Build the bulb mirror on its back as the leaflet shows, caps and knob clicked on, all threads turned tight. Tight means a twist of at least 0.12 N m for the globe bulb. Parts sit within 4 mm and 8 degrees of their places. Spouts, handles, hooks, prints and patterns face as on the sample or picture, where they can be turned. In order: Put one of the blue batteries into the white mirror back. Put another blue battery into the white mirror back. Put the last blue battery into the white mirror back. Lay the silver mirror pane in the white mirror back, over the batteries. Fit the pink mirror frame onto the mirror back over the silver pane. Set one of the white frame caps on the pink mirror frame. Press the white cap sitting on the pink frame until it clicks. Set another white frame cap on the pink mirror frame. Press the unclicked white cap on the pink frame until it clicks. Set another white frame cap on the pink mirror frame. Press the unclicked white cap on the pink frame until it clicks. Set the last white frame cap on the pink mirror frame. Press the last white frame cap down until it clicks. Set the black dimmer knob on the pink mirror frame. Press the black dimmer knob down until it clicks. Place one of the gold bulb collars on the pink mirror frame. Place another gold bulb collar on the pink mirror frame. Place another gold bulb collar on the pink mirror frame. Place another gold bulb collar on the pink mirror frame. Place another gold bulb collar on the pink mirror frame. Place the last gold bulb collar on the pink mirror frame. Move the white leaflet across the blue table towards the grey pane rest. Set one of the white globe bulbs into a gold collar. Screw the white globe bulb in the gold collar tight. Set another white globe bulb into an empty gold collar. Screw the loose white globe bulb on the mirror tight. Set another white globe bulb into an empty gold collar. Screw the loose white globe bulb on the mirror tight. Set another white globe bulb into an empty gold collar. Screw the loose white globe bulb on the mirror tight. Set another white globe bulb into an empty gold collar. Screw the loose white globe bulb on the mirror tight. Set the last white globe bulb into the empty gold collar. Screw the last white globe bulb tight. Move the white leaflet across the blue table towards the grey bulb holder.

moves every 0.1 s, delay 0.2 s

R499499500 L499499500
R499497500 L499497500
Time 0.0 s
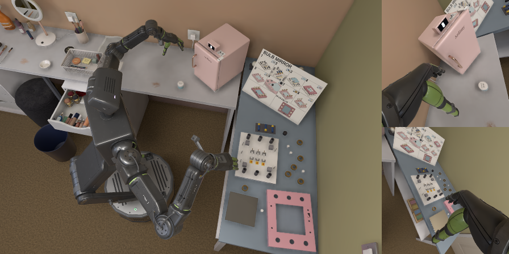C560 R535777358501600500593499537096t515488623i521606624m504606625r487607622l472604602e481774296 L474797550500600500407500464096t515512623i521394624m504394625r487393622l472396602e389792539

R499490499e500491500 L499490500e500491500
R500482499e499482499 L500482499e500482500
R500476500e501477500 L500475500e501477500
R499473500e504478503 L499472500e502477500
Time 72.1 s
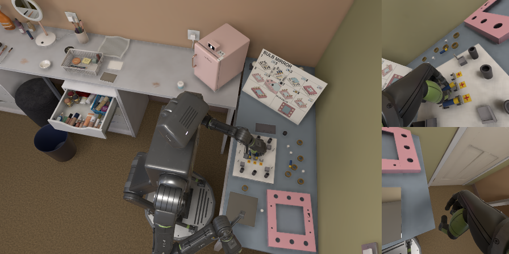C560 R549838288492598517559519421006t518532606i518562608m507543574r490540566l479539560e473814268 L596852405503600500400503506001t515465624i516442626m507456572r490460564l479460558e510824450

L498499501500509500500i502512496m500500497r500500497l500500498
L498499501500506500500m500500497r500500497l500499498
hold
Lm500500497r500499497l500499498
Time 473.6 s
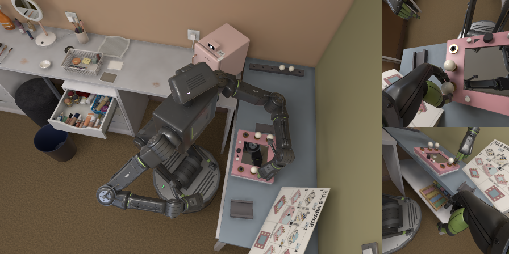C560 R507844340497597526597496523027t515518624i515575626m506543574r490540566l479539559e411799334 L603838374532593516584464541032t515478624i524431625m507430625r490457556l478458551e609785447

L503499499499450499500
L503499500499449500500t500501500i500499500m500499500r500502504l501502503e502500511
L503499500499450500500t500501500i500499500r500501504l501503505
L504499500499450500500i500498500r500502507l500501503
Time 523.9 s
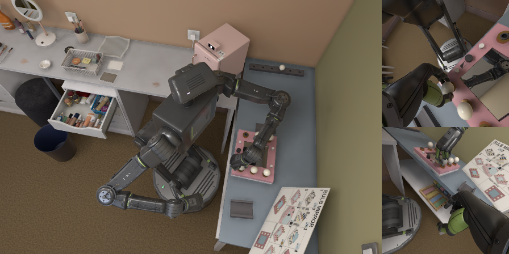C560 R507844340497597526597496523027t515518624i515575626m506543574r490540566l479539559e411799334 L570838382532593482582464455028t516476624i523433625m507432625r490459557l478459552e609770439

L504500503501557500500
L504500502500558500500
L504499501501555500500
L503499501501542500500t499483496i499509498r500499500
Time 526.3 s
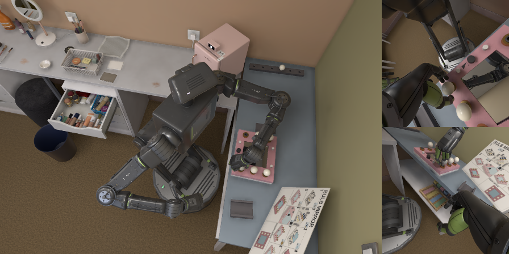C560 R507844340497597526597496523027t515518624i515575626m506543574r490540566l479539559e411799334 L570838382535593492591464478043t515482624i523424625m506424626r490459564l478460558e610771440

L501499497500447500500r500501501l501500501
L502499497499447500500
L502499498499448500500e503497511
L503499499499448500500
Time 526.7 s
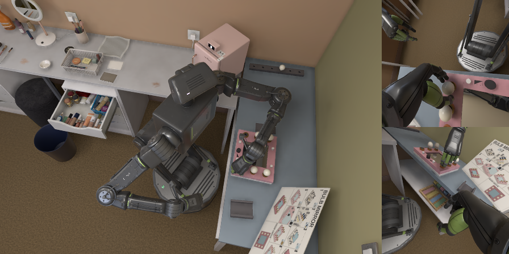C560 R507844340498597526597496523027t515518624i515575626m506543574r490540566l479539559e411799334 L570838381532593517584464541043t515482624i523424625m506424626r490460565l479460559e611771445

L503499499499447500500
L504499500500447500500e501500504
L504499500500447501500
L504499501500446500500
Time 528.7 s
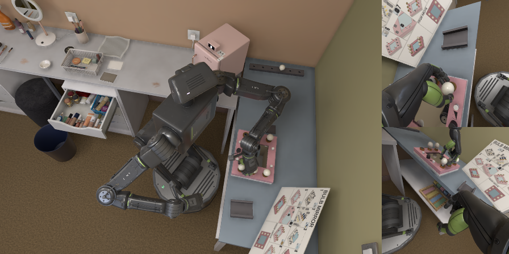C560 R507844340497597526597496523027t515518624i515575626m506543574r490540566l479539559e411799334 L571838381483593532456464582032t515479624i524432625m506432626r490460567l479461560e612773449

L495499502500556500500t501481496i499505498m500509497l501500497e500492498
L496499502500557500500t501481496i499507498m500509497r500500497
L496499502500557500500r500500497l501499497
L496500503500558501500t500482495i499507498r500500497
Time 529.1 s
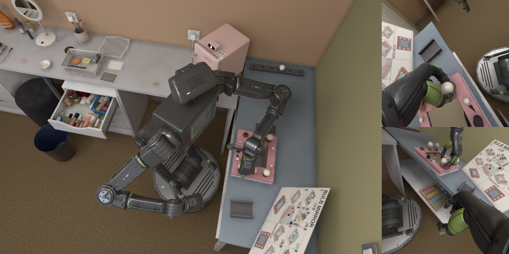C560 R507844340497597526597496523027t515518624i515575626m506543574r490540566l479539559e411799334 L570838381509593535523464590029t516476624i523433625m506432625r490460564l479461557e612770449

L497499504500557501500r500500497l500500498
L498499505500558500500t499482495r500500497l500500498
L498499505500558500500
L499499505500558500500r500499497l500499498e496499486
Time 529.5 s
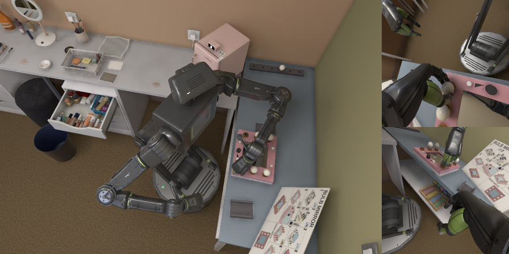C560 R507844340497597526597496523027t515518624i515575626m506543574r490540566l479539559e411798334 L570838381532593516584464541028t517476624i523433625m506433625r490460560l479460554e611770445

L500499506501558500500e496497486
L501499505501557500500e495498485
L502499505501557500500t498482495r500499499l500499499e496498488
L503499505501558500500e496497489
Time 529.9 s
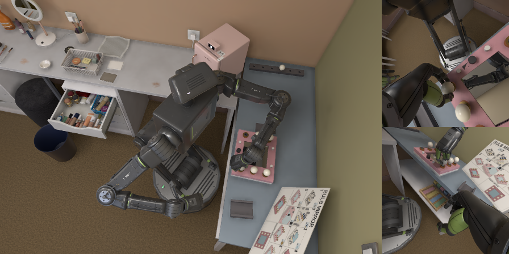C560 R507844340497597526597496523027t515518624i515575626m506543574r490540566l479539559e411799334 L570838382533593486586464464028t517476624i523433625m506433625r490459557l478459552e610770440

L504499504501559500500e497494491
L504499503501558500500t497482495i500507498r499498499e498492493
L504499502501557499500e498493494
L504499502500555499500e499491497
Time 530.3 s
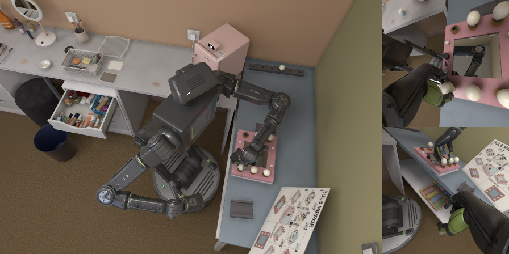C560 R507844340497597526597496523027t515518624i515575626m506543574r490540566l479539559e411799334 L570839383510593466529464411028t517476624i523433625m506433625r490459557l478458551e608768435

L503499502501542500500
L502499502501526499500
L501499502500513499500
hold
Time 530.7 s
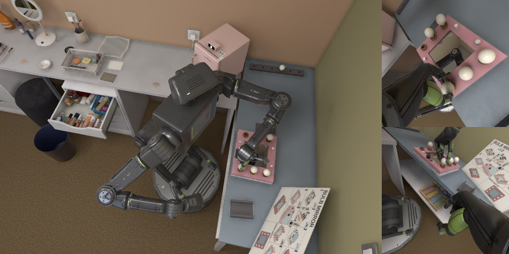C560 R507844340497596526597496523027t515518624i515575626m506543574r490540566l479539559e411799334 L571839383486593467466464413028t516476624i524433625m506432625r490457556l478458551e608765434

hold
L500499503500499499500t498487497i499505499m500507498
L499499503500496499500t499496499i500502499m500502499
L499499503500490499500t500501500i500499500m500499500
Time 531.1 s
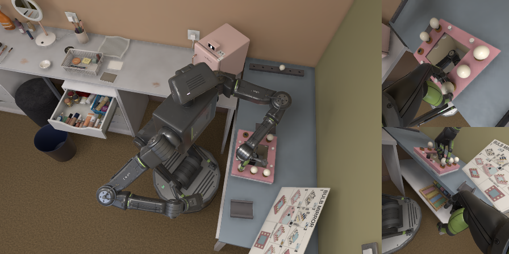C560 R507844340497597526597496523027t515518624i515575626m506543574r490540566l479539559e411799334 L571839382484593467459464416028t516476624i524433625m506432625r490457556l478458551e608764434

L498499503500481500500t500503500i500497500m500497500
L497499502500466500500t500504500i500495500m500495500
L496499502500453500500t500505500i500493500m500493500r500502504l501502502e499507499
L496499501500448500500t500503500m500495500r500501504l501503503e501507503
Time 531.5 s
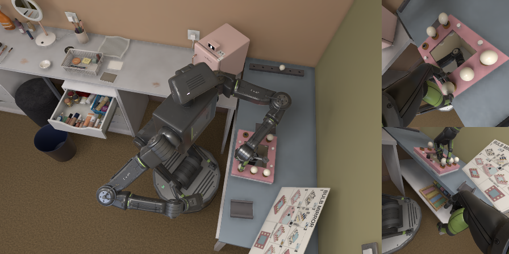C560 R507844340497597526597496523027t515518624i515575626m506543574r490540566l479539559e411799334 L570839383491593465479464409034t515479624i524431625m506430625r490457556l478458551e608765434

L496499500500448500500r500502507l500502505e501507504
L496499499499447500500e503506508
L497499498499447499500i499500501r500500503l501500503e504504510
L498500499500447500500r500500502l501500502
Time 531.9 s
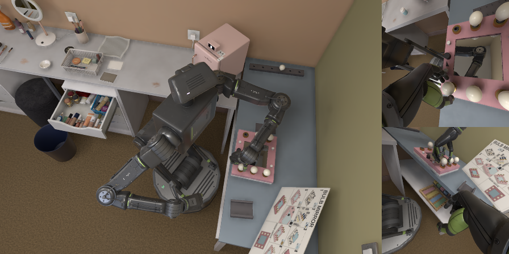C560 R507844340497596526597496523027t515518624i515575626m506543574r490540566l479539559e411798334 L570838382518593469548464420043t515482624i524424625m506424626r490459562l478461555e608768435

L498499498500447500500r500500502e504501511
L499500497499448500500r500500502l500500502
L500499497499448500500
L500499497499448500500r500500501
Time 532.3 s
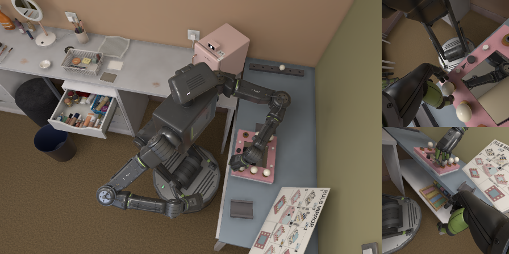C560 R507844340498597526597496523027t515518624i515575626m506543574r490540566l479539559e411799334 L569839382535593492591464478043t515483624i524424626m506424626r490460565l479461558e609770439

L501499497500447500500e503498511
L501499497500447500500
L502499498499448500500
L503500499499447500500e503499511
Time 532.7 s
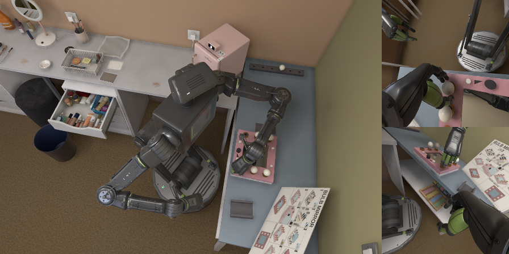C560 R507844340497597526597496523027t515518624i515575626m506543574r490540566l479539559e411799334 L570838381532593516584464541043t515483624i523424626m506424626r490459566l478461559e611770445

L503499499499447500500
L504499500500447500500
L504499500500447500500e500502501
L504499501499447500500e500502500
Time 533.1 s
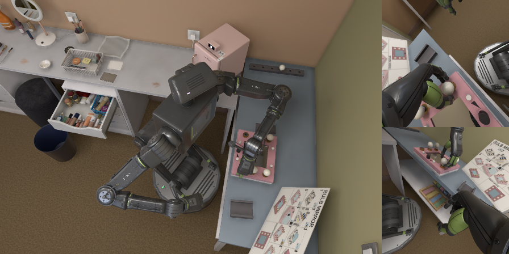C560 R507844340498597526597496523027t515518624i515575626m506543574r490540566l479539559e411799334 L570839381508593535521464591043t515483624i523424626m506424626r490459566l478461559e612770449

L503499502499449500500e499504497
L503499502500461500500
L502499501500476500500
L501499501500487500500
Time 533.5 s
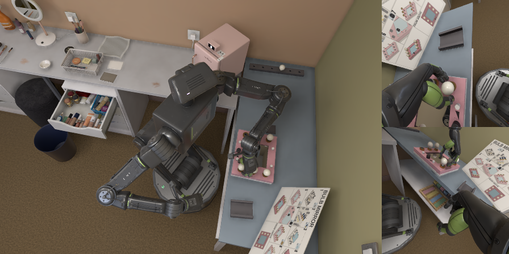C560 R507844340498597526597496523027t515518624i515575626m506543574r490540566l479539559e411799334 L571839381482593531454464581043t515483624i523424626m506424626r490459566l478461559e612771449

hold
hold
L500499501500502500500t500494500i500508500m500506500
L500499501500503500500t500488500i500512500m500512500
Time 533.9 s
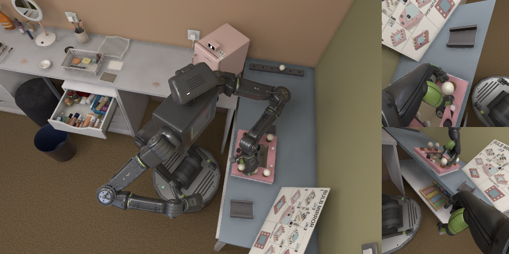C560 R507844340497597526597496523027t515518624i515575626m506543574r490540566l479539559e411799334 L571838381477593528441464572043t515483624i523424626m506424626r490459566l478461559e612773448

L501499500500504500500t499488500i500507500m500511500
L501500500500507500500t500501500i500503500m500503500
L499500500500516500500t500491498i499506498m500504498r500500499
L498500500500526500500t501479494i499511497m500508496r500500497l501499498
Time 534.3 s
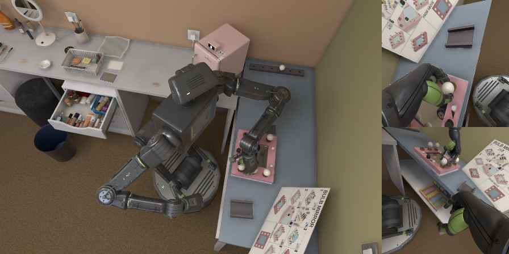C560 R507844340497597526597496523027t515518624i515575626m506543574r490540566l479539559e411799334 L571838381479593529445464575030t515477625i524432626m506432627r490459566l478461559e612772448

L497500501500540500500t502471491i498514496m499512495
L496499501500551500500r500500497l501499497
L496499501500556500500t501472491i498515496m499513495r500500497e500492498
L496499502500557501500i498515495l500500498e499493495
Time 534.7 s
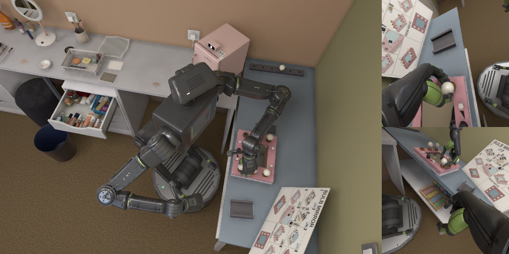C560 R507844340497597526597496523027t515518624i515575626m506543574r490540566l479539559e411799334 L571839381495593536485464592028t516476624i524434626m506433625r490459564l479460557e612771449

L496499503500558501500r500500497l500500498e499496494
L497500504500558500500e498500491
L497499504500557500500r500499497l500499498e497500488
L498499504500555500500
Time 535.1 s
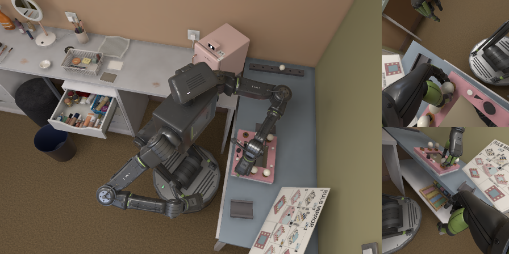C560 R507844340498597526597496523027t515518624i515575626m506543574r490540566l479539559e411798334 L570839381523593528560464571027t516476624i523434626m506433625r490459560l479460555e612769447

L499499504500543501500r500499497l500499498
L499499502500529501500
L499499502500522500500
L500499502500520500500t500472491r500499499l500499499
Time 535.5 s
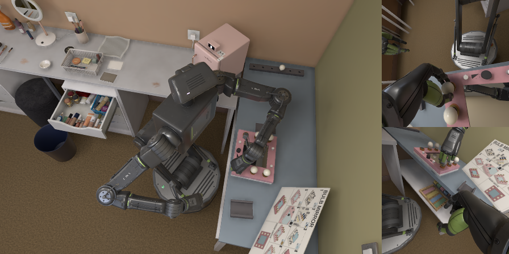C560 R507844340498597526597496523027t515518624i515575626m506543574r490540566l479539559e411799334 L569839382535593506592464516027t516476624i523434626m505433625r490458557l478459552e611770443

L500499502501520500500
L500499502501520500500
L500499502500520500500
L500499502500520500500e498498494
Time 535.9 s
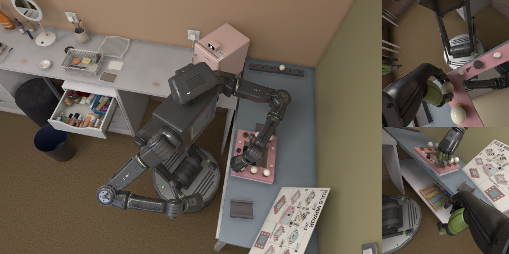C560 R507844340497597526597496523027t515518624i515575626m506543574r490540566l479539559e411799334 L570839382535593495592464487027t516476624i523434626m505433625r490458556l478458551e610770441

L500499502500521500500
L500499502500520500500
L500499502500515500500t497472491
L500499502501510500500
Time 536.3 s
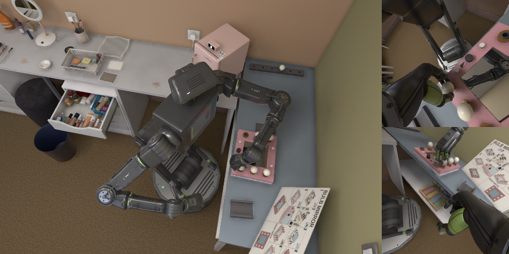C560 R507844340497597526597496523027t515518624i515575626m506543574r490540566l479539559e411798334 L570839382532593484585464461027t518476625i523434626m505434625r490458556l478458551e609770439

L500499502501507500500
L500499501499497500500t495472491m501511496
L500499501499495500500
hold
